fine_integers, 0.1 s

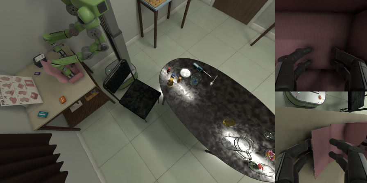R 486 -236 29, 0 56 -83, -1 83 56, 39, tips 19 -27 147, 18 28 147, -18 27 146, -18 -28 147. L 532 58 18, 1 0 -100, -1 100 0, 46, tips 18 31 147, 18 -31 146, -18 -32 147, -18 31 147. Base. Camera 209 1085 1092, -12 -34 -93, -79 60 -13
48554,-23555,2918,-148,30048,9145,3926,1856,-2726,14678,1842,2800,14689,-1842,2730,14645,-1842,-2773,14683,53165,5792,1769,-141,31302,-74,4570,1848,3083,14668,1842,-3087,14649,-1842,-3212,14687,-1842,3089,14663,0,0,0

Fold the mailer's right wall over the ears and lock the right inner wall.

48689,-23300,3917,-144,30055,9198,3965,1856,-2717,14665,1842,2761,14683,-1842,2741,14639,-1842,-2734,14677,52976,5802,404,-178,31405,-37,5305,1846,3134,14655,1842,-3762,14831,-1842,-3164,14717,-1842,2925,14765,-3,10,1
